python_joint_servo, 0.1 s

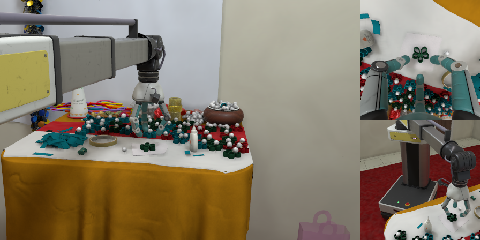R joints -38 197 229 0 -90 -91, 731 534 829, 0 0 -100, -62 78 0, 50, tips 0 -33 147, 28 17 146, -28 16 146. Torso joints 591. Camera 112 -353 1142, 62 74 -25, 77 -64 2
arm.servo_j([-0.664, 0.197, 0.229, 0.001, -1.571, -1.580])
arm.gripper.move(0.050)
arm.move_thumb(0.000, -0.033, 0.147)
arm.move_index(0.028, 0.017, 0.146)
arm.move_middle(-0.028, 0.016, 0.146)
torso.move(0.591)

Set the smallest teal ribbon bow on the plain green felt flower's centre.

arm.servo_j([-0.671, 0.196, 0.227, 0.001, -1.571, -1.565])
arm.gripper.move(0.047)
arm.move_thumb(0.000, -0.030, 0.147)
arm.move_index(0.027, 0.016, 0.146)
arm.move_middle(-0.026, 0.015, 0.146)
